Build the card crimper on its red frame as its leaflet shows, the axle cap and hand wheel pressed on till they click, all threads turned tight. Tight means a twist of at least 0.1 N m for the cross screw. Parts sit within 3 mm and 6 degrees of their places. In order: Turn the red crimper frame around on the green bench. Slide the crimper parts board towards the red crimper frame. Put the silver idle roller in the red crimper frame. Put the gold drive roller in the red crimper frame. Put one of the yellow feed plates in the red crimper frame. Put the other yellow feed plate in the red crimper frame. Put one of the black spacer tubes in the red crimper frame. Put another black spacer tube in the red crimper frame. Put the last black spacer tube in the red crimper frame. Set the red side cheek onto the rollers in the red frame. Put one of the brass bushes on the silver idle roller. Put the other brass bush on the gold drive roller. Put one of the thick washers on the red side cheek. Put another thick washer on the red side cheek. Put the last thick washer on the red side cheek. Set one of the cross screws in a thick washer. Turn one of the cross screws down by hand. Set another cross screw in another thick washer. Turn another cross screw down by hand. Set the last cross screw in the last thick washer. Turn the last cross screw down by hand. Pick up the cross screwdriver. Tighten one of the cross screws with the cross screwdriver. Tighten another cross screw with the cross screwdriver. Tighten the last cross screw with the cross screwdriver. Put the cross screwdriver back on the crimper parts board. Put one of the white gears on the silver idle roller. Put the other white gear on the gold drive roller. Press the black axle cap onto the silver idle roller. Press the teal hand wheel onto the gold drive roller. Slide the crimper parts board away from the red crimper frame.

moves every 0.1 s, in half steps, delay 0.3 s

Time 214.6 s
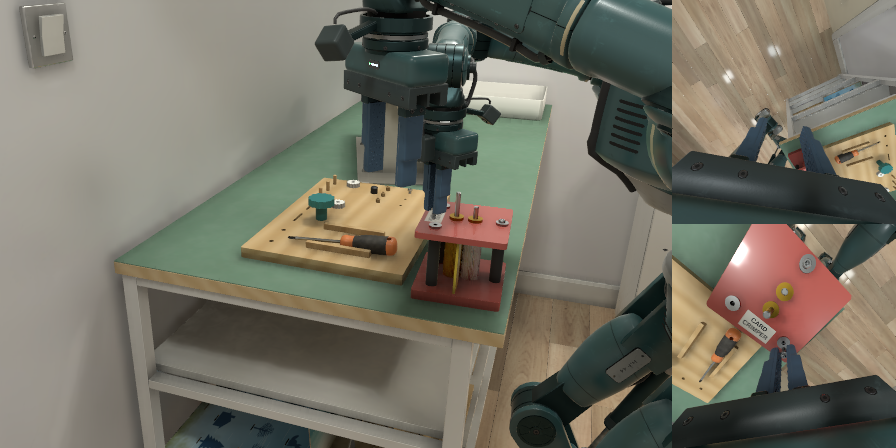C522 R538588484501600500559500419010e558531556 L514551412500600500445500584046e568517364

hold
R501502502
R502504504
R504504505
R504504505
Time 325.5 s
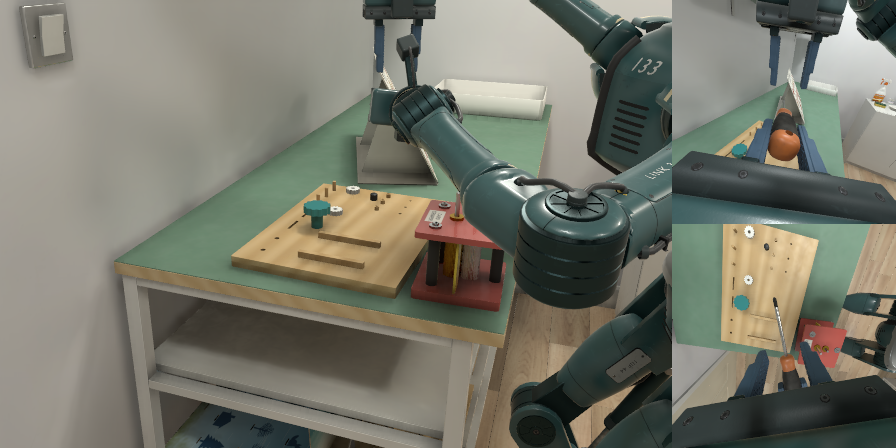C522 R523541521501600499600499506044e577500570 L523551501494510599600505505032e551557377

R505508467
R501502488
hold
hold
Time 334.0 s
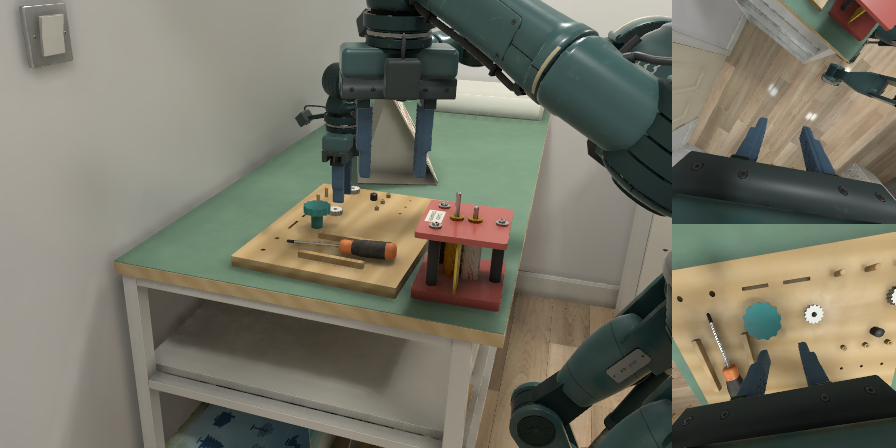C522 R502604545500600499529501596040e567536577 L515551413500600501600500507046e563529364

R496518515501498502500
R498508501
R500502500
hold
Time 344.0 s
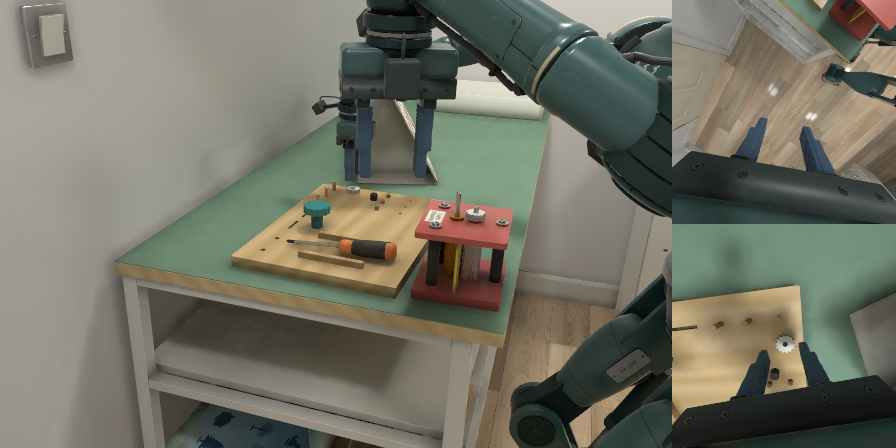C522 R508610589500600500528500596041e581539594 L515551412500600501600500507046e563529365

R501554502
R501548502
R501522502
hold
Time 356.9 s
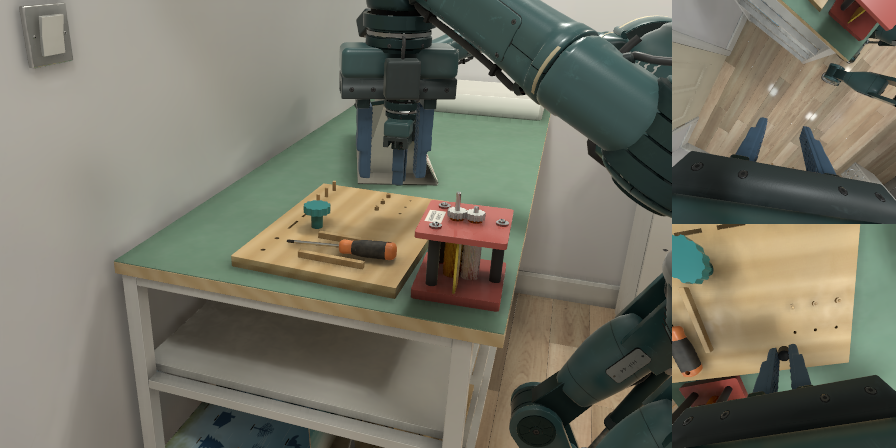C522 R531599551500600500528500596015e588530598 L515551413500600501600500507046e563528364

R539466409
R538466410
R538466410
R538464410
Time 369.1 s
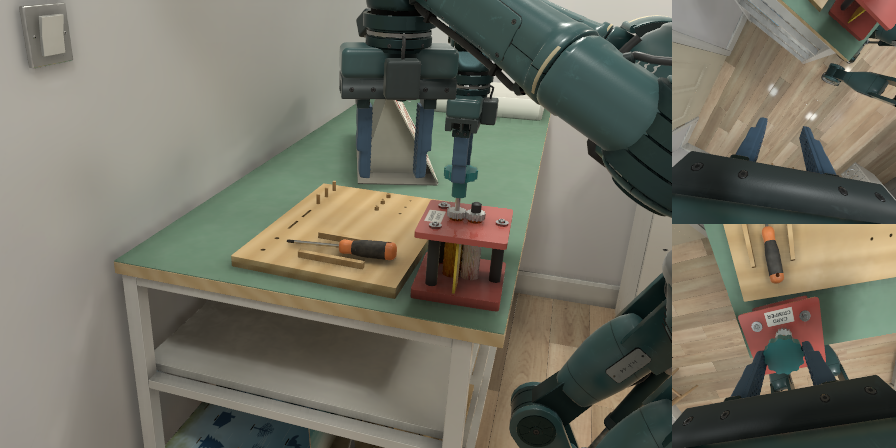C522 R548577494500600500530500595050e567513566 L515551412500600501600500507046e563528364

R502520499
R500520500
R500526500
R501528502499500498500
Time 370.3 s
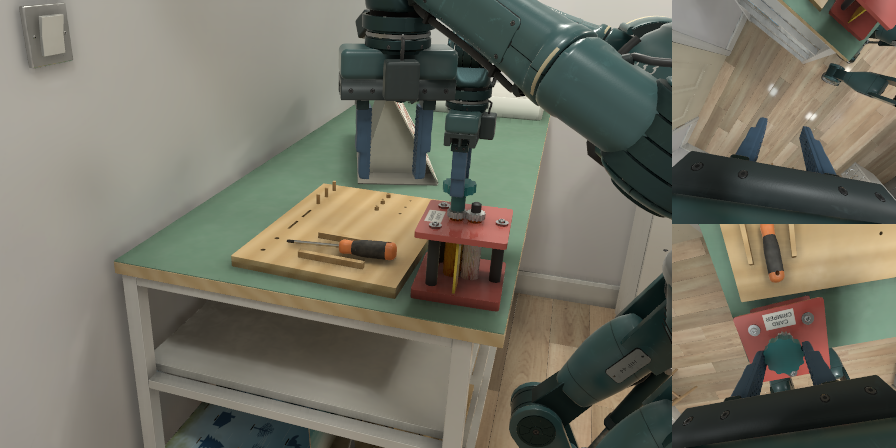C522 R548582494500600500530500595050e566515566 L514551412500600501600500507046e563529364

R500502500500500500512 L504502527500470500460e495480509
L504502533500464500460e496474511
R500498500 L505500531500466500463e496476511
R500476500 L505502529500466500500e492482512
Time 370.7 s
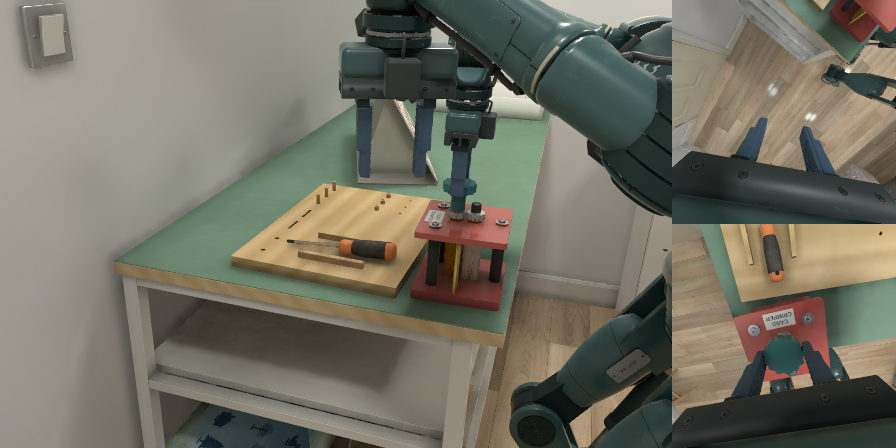C522 R548582494500600500530500595050e566515566 L515551413500600501599500511046e562528365

R500454504 L504502531502464499500
R496446524 L505502531502464499500
R491446548500498500500 L504502531500466500500
R487454572500496500500 L504500531500466500500
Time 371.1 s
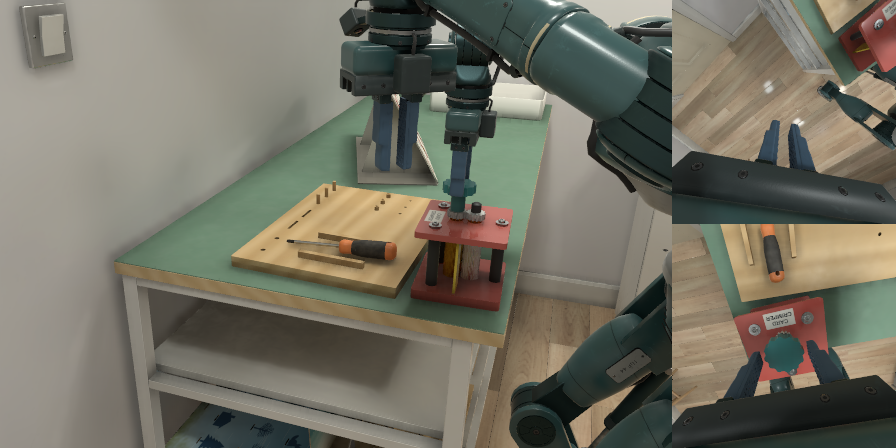C522 R548580494500600500530500595062e567514566 L515551420500600500593500537009e561523367

R485462586500494500500 L504500531500466500500
R484466589501494497500 L504502531500466500500
R482466590501496497500 L504502531500466500500
R483466592500496500500 L504502531500464500500
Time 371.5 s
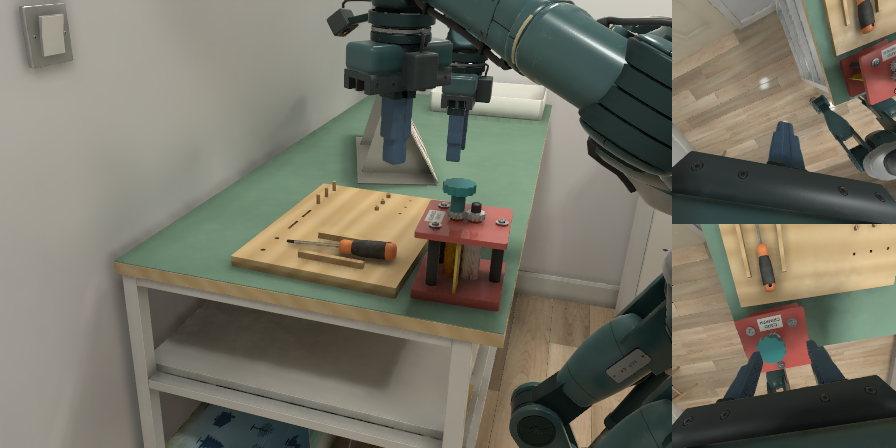C522 R547569504499600499528501596062e572511574 L516551427500600501580500560000e559522370

R483466592501494502500e549502548 L505500531500464500500
R483466592503494501500e545500541 L505500531501466497500e491484518
R484468589502494499500e537506533 L503500530502466499500
R482466590e537508532 L502502532500466500500
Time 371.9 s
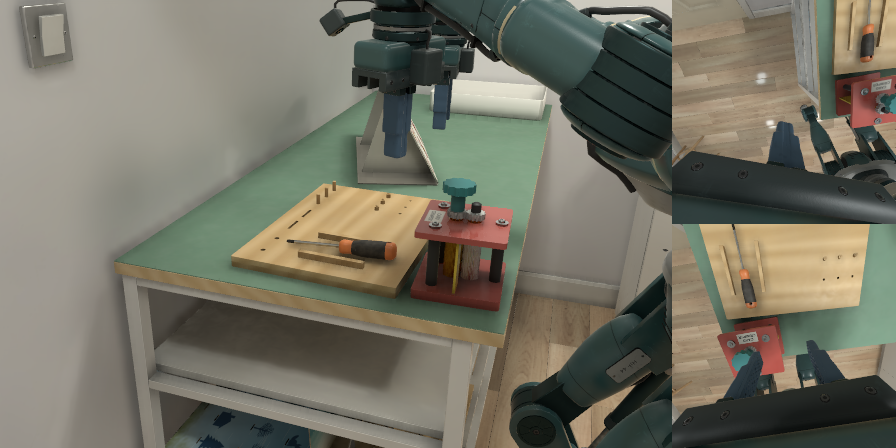C522 R543562523500600499525501597062e582513587 L517552434499600501562500579000e556520374

R484470585500496500500e531506525 L504502531500466500500
R491482553 L504500531500464500500
R498494519 L505500529500468500500
L503502516500480500500
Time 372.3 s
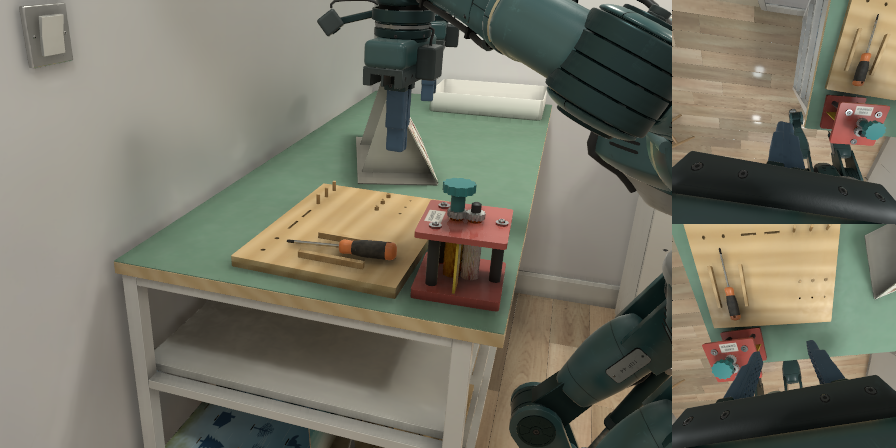C522 R540554543500600499521501598062e591514596 L518552441500600501539499592000e554517378

hold
L500500500
hold
B500499499
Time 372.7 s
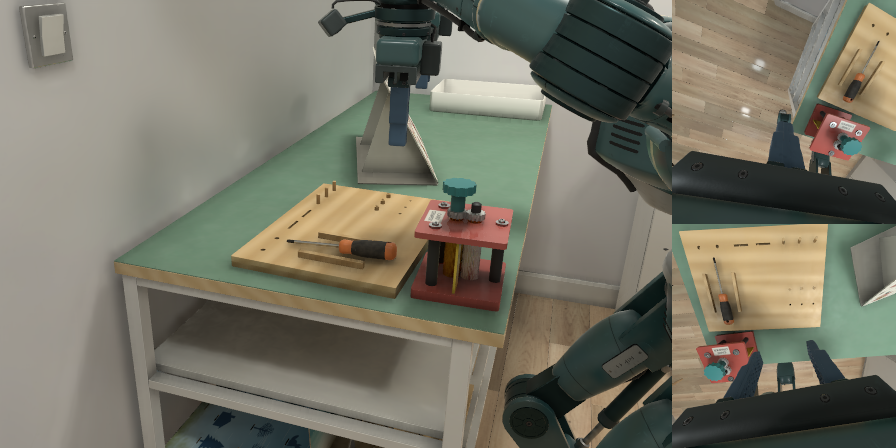C522 R538552550500600499519501598062e594514598 L519552447500600501518500598000e552515381

B500495489
B499487472
B498480455
B498476447
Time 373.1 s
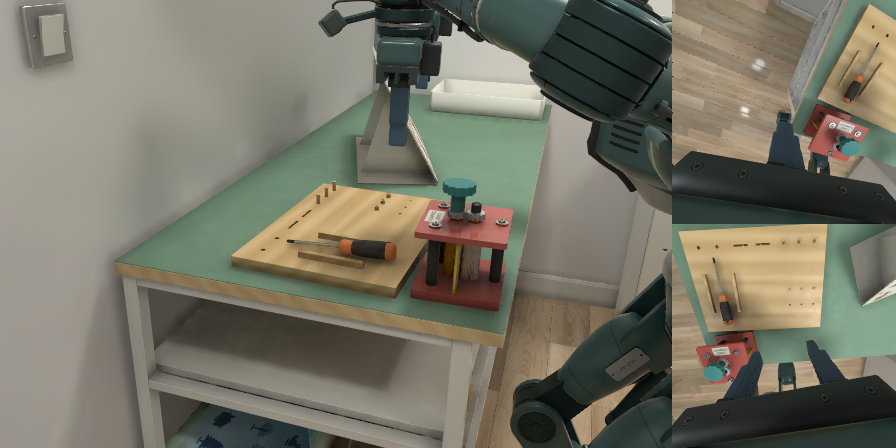C522 R539552551500600500520501598062e594514598 L519552447500600501518499598000e552515381

B498476449
B498482461
B499491479
hold
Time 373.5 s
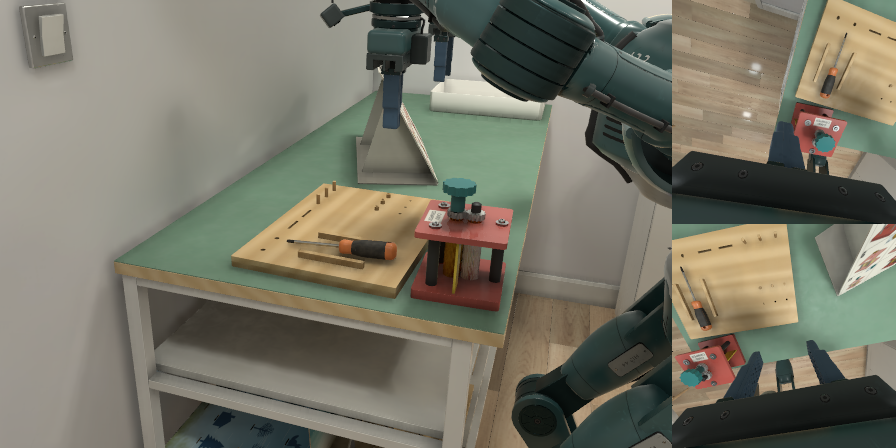C522 R552552572500600499533501594062e611514609 L518552472500600501531500595000e543515399

hold
hold
hold
hold
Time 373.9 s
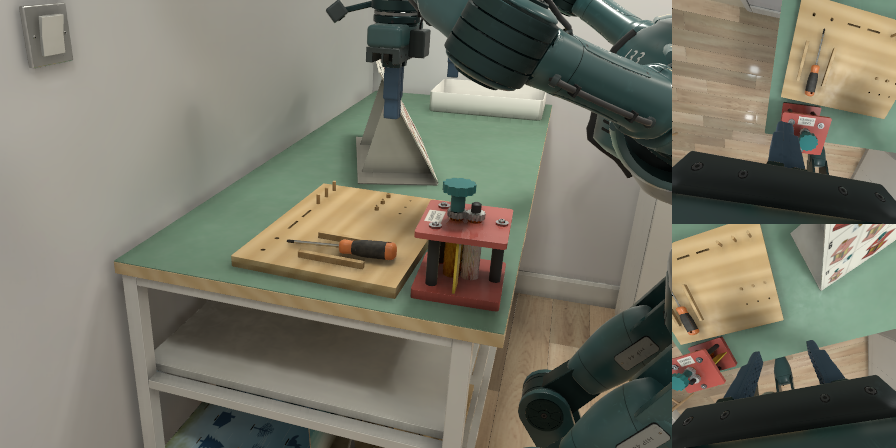C522 R558552579500600499538501593062e622514615 L519552481500600501536500593000e539515411

hold
hold
E512504
E538510
E566517
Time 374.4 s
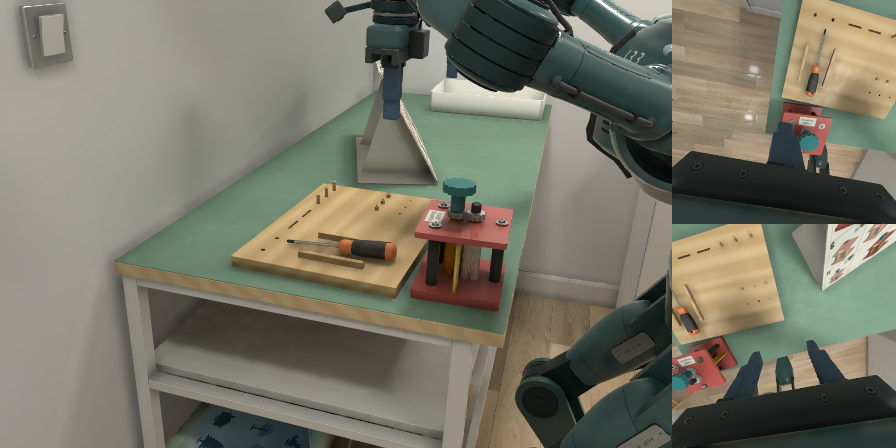C522 R558552579500600499538501593062e622514615 L519552481500600501536499593000e539515411

E582521
E577520
E552514
hold
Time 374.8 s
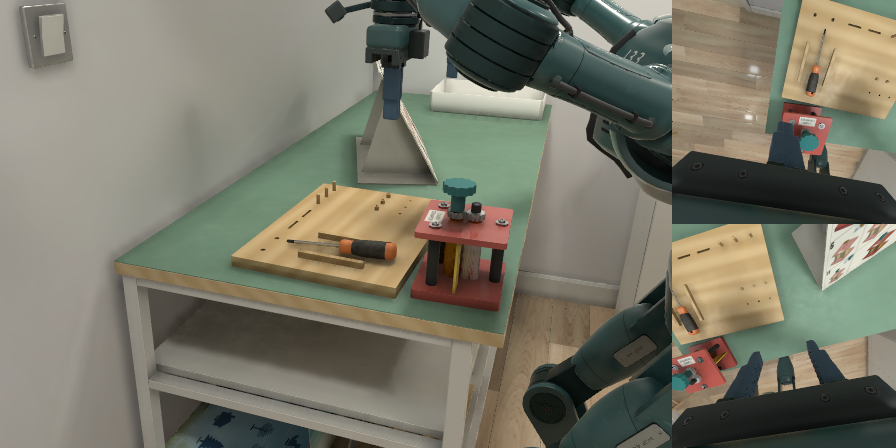C522 R558552579500600499538501593062e622514615 L519552481500600501536499593000e539515411

hold
hold
hold
hold
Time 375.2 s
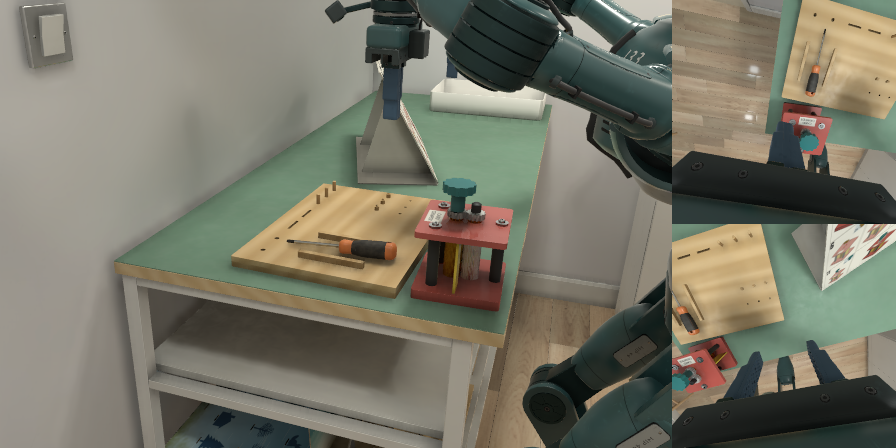C522 R558552579500600499538501593062e622514615 L519552481500600501536499593000e539515411

hold
R499544504508498508460 L493544497502500500500
R496588511518498516460 L487588495
R495606513520498518460 L482608494503500497500
R497602513519496520460 L483606496
R496602511519496520460 L483604496504498499500
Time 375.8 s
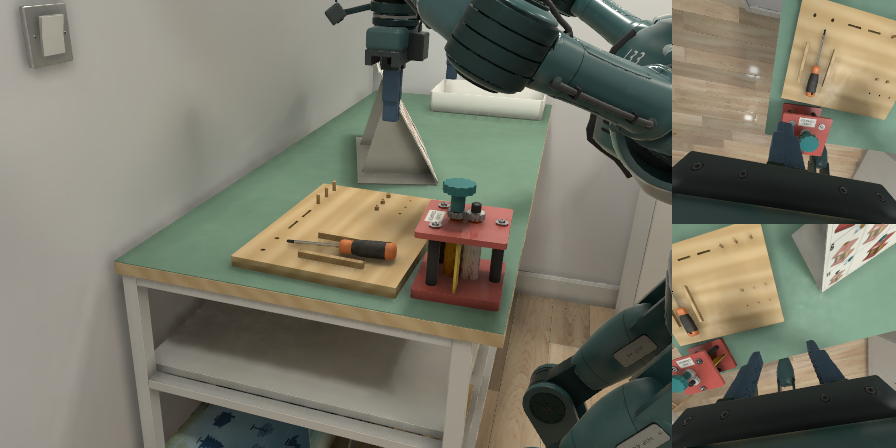C522 R558555579497600502537499593060e622516616 L518555481499600501536499593000e539517410

R496602511521496520467e502532508 L485604495504498499500e497538488
R496600511521498520500e497530505 L482604494504498499500e496536493
R496598511519498518500e493536504 L484602493504500499500e495538495
R498594509516498515500e486540503 L487598497504500499500
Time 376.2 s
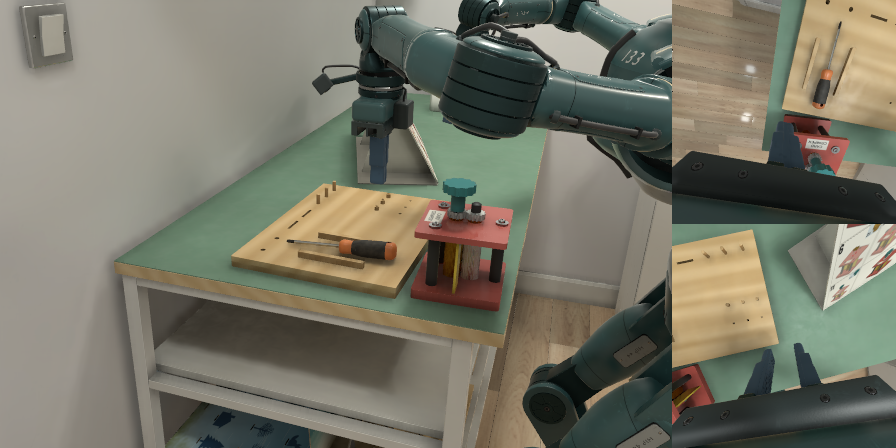C522 R557578582483597517536490593024e625524619 L515579480501600503536497593000e537527407

R497582507511498512500e483538498 L489588498
R498554502506498507500 L494558499
R500524502503498503500 L498526498
R500506500
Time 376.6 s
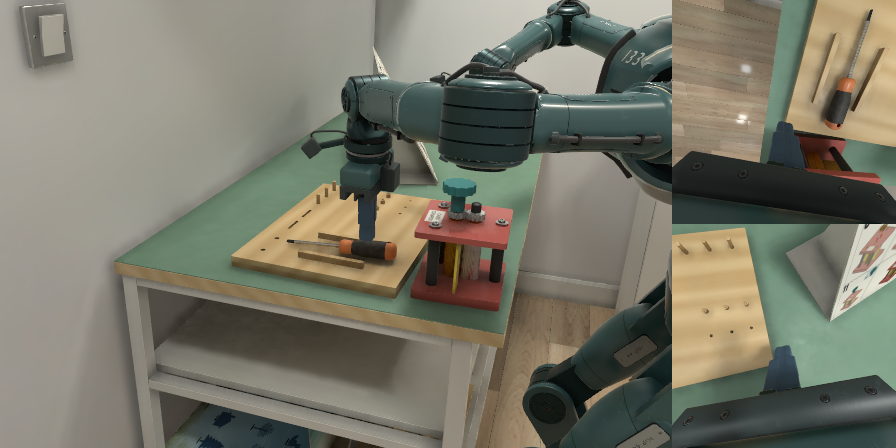C522 R556600585471591530537481591000e623532620 L511601479502600506535494593000e536535406

hold
hold
hold
hold
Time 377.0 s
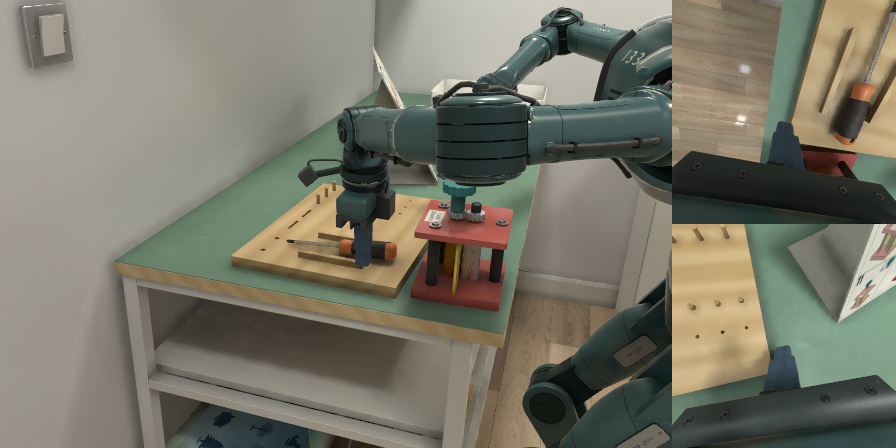C522 R556607585467589533536480591000e622535620 L511609478502600506535494593000e536539406

R500522498 L500522502
R499544496 L501546504
R497552497 L501554506
R497546497 L501546504
R499538496 L503538503
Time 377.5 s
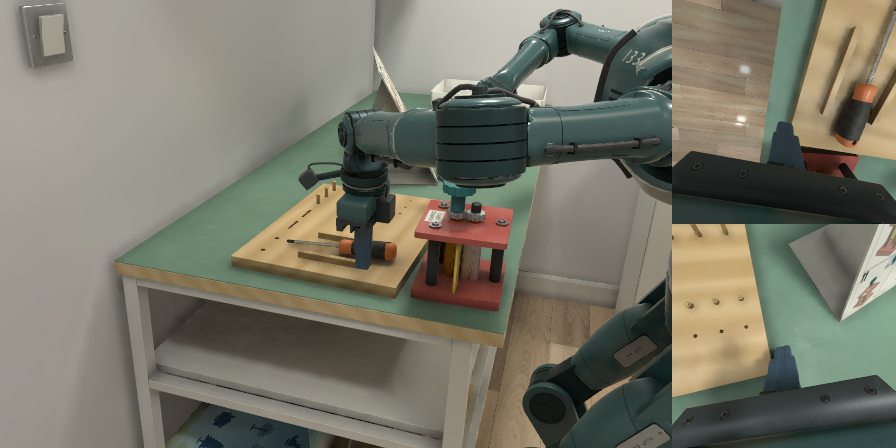C522 R556611585467589533536480591000e621536620 L511612479502600506535494593000e536539407

R499528496 L501528504
R498514490 L504514507
R496504484e480496492 L505504515
R492500483 L506500519502500500500
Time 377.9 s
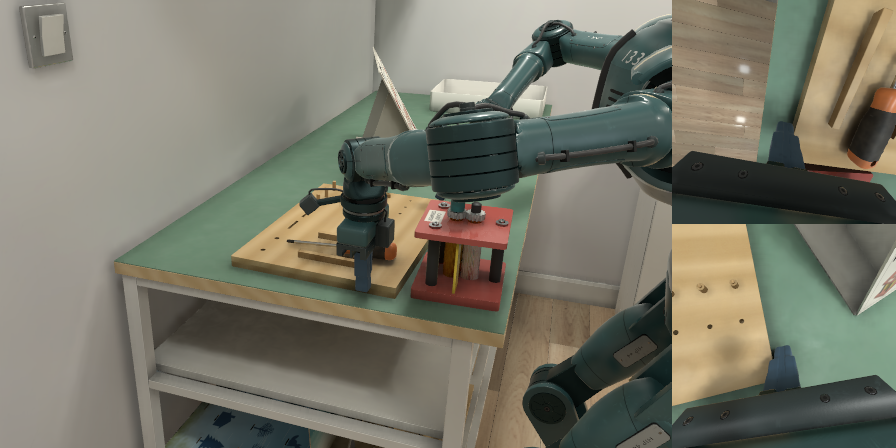C522 R555620584467589533536479591000e618542619 L511622480502600506535494593000e535544409

R490500482 L507500523
R482500484 L500500527
R473500490 L491500533
R460500497 L479500542
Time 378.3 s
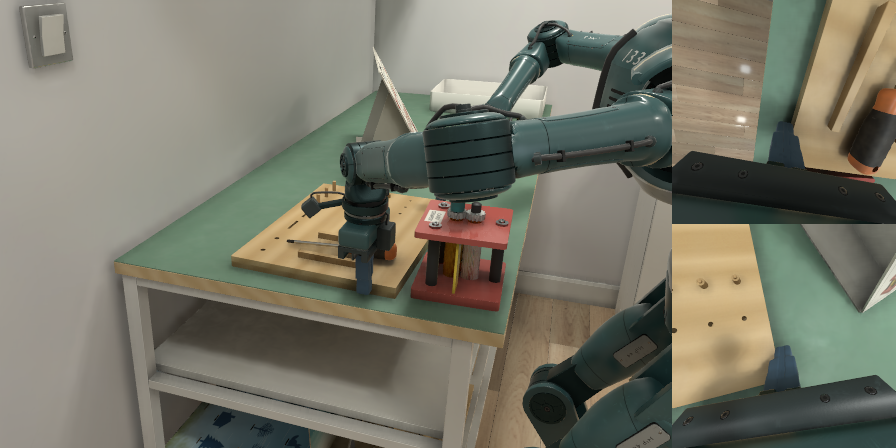C522 R555621583468588535537478590000e615542617 L511623481502600505535495594000e534544411

R449500503 L470500548
R442500507 L461500552
R441500509 L457500555
R439500512 L458500557
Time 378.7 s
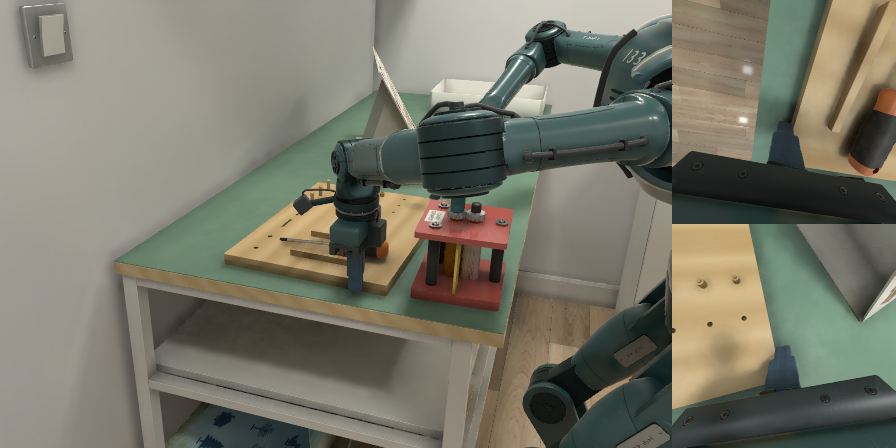C522 R551621585469588536537477590000e614542617 L507623483501600503535497594000e533545414

R439500510 L458500557
R439500510e474498485 L457500555
R439500510e472496484 L457498555
R439500510 L458498557
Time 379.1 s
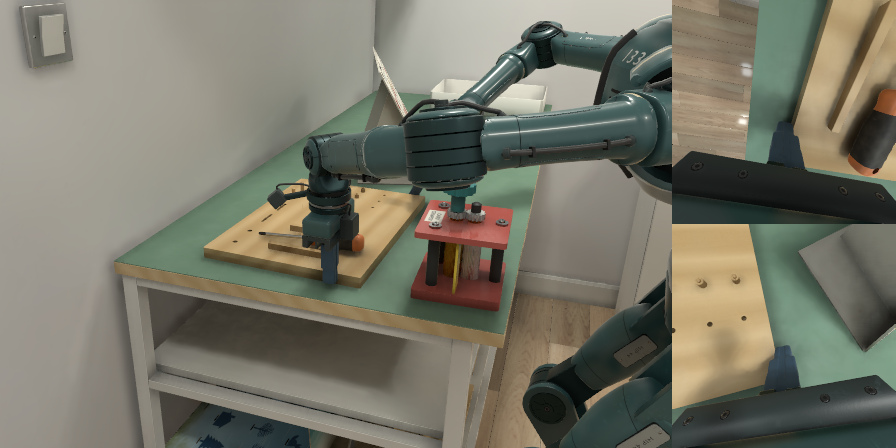C522 R540621592469588535537477590000e611542615 L496623489502600503535497594000e530546424

R439500510 L458498557
R440500507 L461498554
R446500504 L464498551
R457500500 L474498547
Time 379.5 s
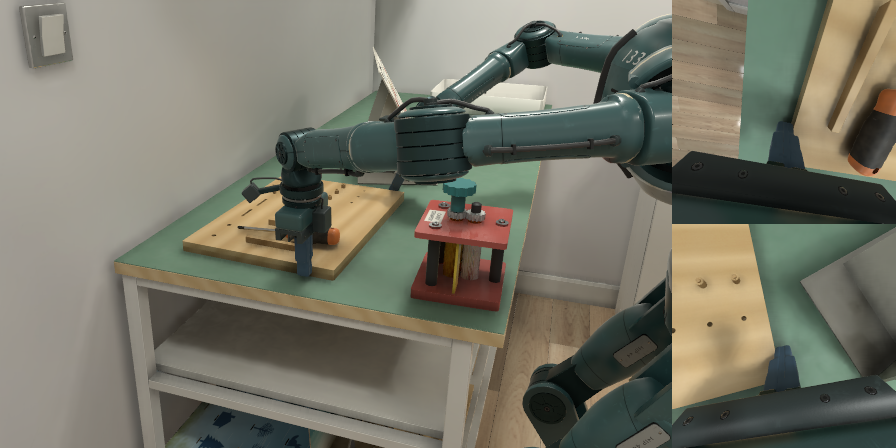C522 R530621598469588535537477590000e606542613 L485623496502600503535496594000e528548435

R466500495 L484498538
R480500494 L495498524
R491500498 L499498513
R498500502 L498498502
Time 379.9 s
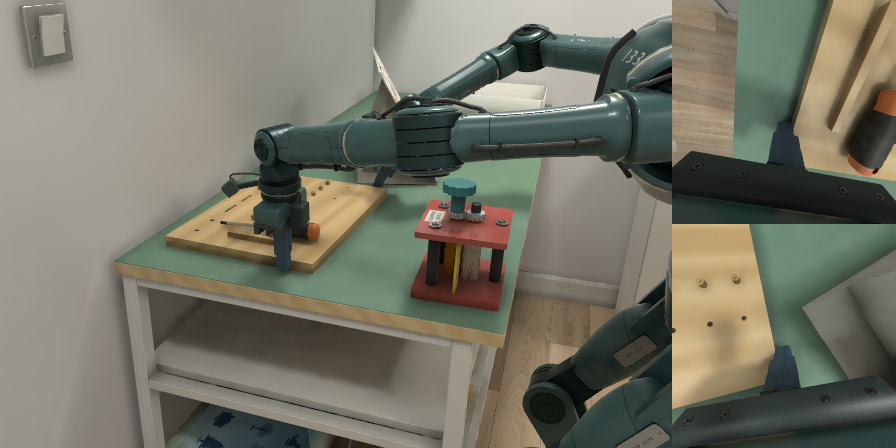C522 R521621603469588535537477590000e602543610 L477623501502600503535496594000e529550448

R500496508 L497494495
R502476508 L496474493
R500454500 L499452494
R499442496 L499442496
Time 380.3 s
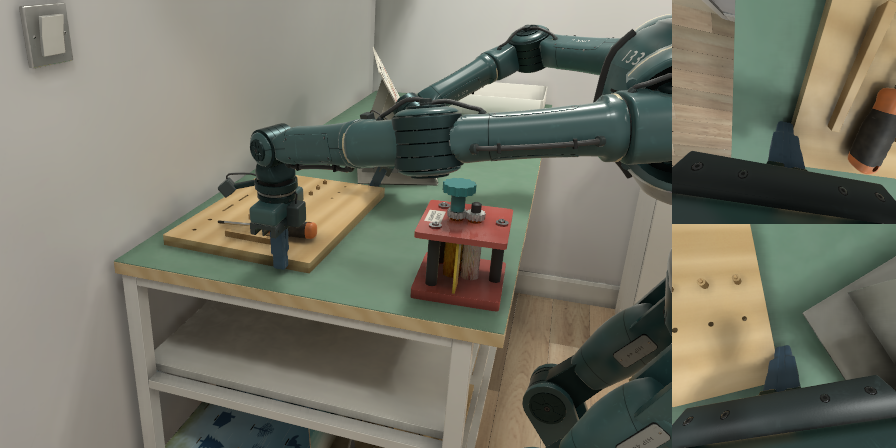C522 R520621604467589533536479591000e603543610 L476623501502600506535494593000e529551449

R499446494 L499448496
R497468497 L500468498
hold
L500500500
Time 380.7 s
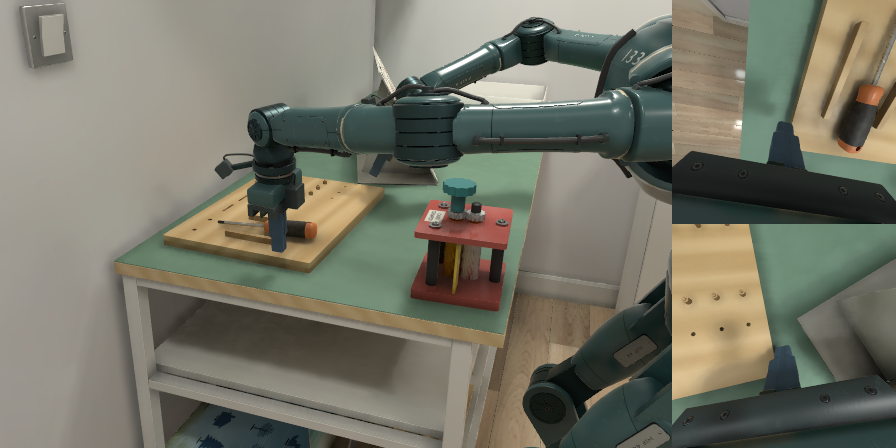C522 R520611605467589533536480591000e605540612 L476613500502600507535493593000e528547445

R500500500
R505494497 L503496497500500500540
R533472484e521476512 L525472482498506500540
R561446470 L549448462498512502540e503456423
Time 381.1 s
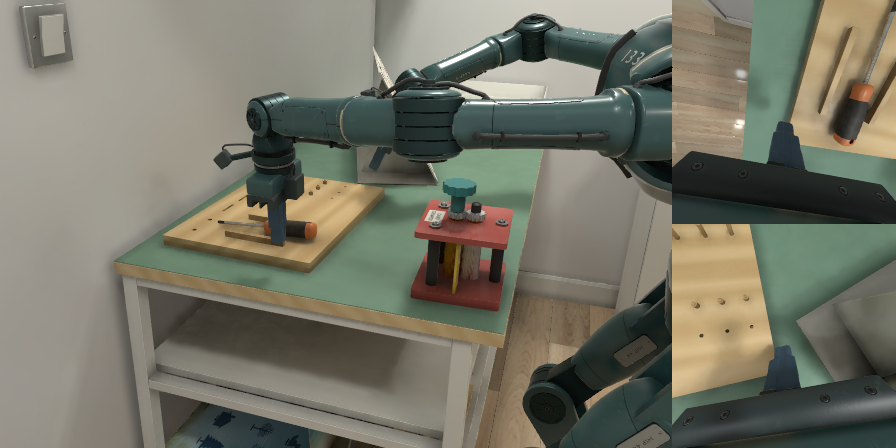C522 R520609604467589533536480591000e605538612 L476610500502600507535493593000e528545445

R578432464 L561434453498516502540
R578432466500502498540 L563434453498516500540
R577430470494502493540 L562434455496516501540
R578426474487502487540 L561432453496516501533
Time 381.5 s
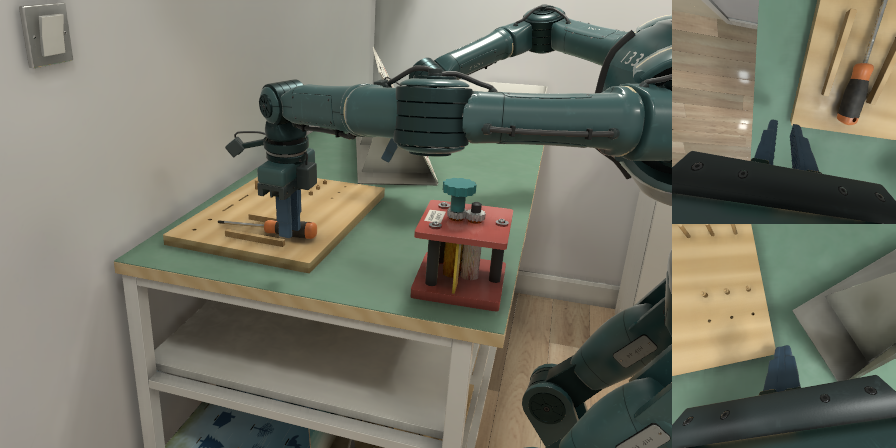C522 R529601600467588533536480591000e610534614 L482603495501600506541494591024e528540436

R578422480481502480540e552464513 L561432453498516498500
R576422483476504475540 L561434453498516498500
R576420483473504473540 L561434453496516501500
R576418485473504473535 L562434455496516501500
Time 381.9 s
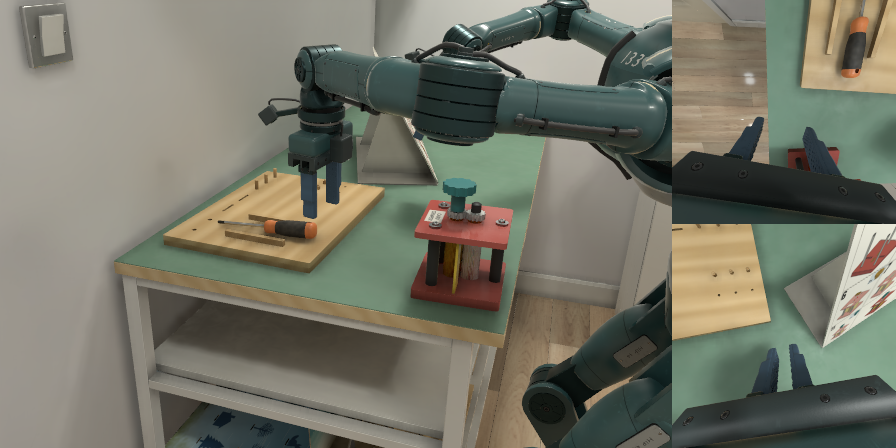C522 R546585593472592527536484592021e622527619 L496588485500600504551497586060e532532419

R575416487473504473500 L562434455498516498500
R571422486474504475500 L561434453498516498500
R545450490484502483500 L561432453496516501500
L556436458496514501500
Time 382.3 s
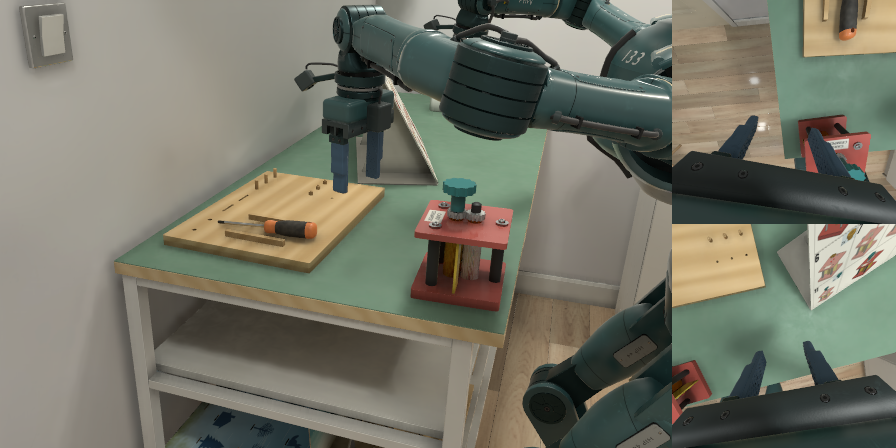C522 R562567589490599509536495593057e631522620 L509574475500600502561499579070e537526407

L535462474498510498500
hold
hold
L500500500
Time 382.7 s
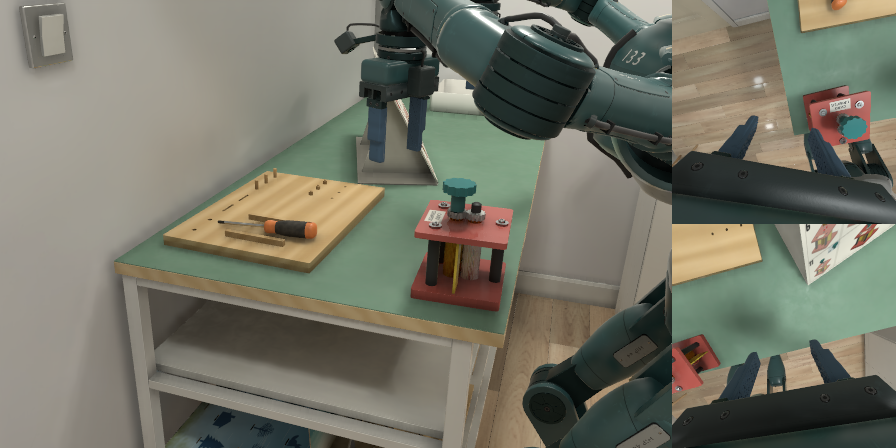C522 R570559588499600500537501593070e635520621 L521560466499600500569501572070e544523397

hold
hold
hold
hold
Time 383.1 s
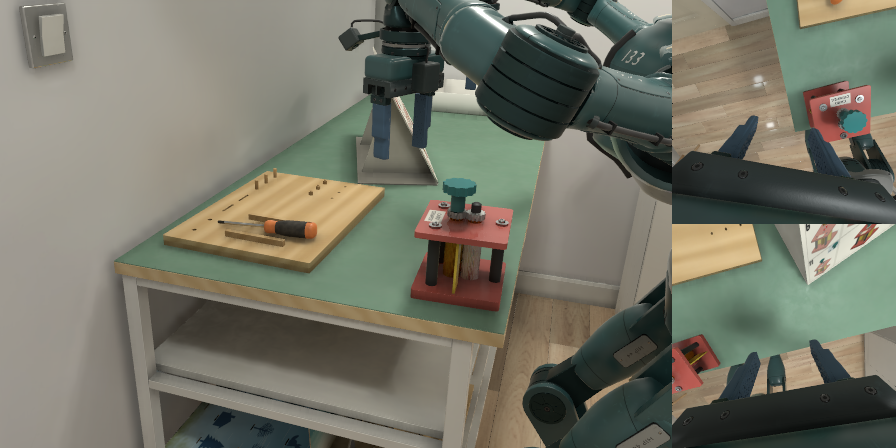C522 R570559588500600500537500593070e635520621 L522560466500600500570500572070e545523396

hold
hold
hold
hold
